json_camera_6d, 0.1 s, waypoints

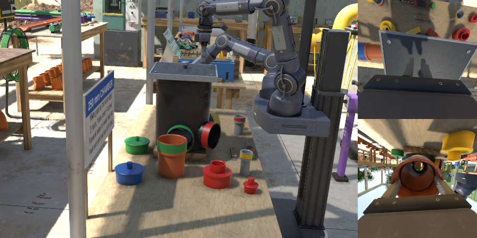R 22 -133 2362, -8 56 -83, 97 22 5, 92. L 111 -273 1936, -4 96 29, -2 29 -96, 18. Base. Camera 1420, 4 -95 -30
{"right": {"position": [0.022, -0.133, 2.362], "rotation": [-0.211, 0.801, 0.560, 0.974, 0.220, 0.052], "gripper": 0.092}, "left": {"position": [0.111, -0.273, 1.936], "rotation": [0.999, 0.045, -0.010, -0.023, 0.293, -0.956], "gripper": 0.018}, "base": [0.000, 0.000, 0.000]}

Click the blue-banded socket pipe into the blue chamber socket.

{"right": {"position": [0.034, -0.062, 2.325], "rotation": [-0.376, 0.869, 0.321, 0.924, 0.376, 0.065], "gripper": 0.094}, "left": {"position": [0.111, -0.273, 1.937], "rotation": [0.999, 0.042, -0.008, -0.021, 0.294, -0.956], "gripper": 0.018}, "base": [0.000, 0.000, 0.000]}
